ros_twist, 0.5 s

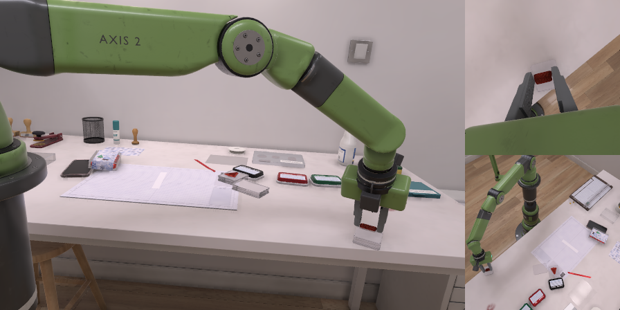R 613 -233 32, 42 12 -90, 28 -96 0, 33. Camera -2 -465 332, 66 71 -27, 74 -67 6

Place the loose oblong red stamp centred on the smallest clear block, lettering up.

twist: {linear: {x: 0.003, y: 0.000, z: -0.014}, angular: {x: -0.01, y: -0.01, z: 0.02}}
gripper: {position: 0.048}
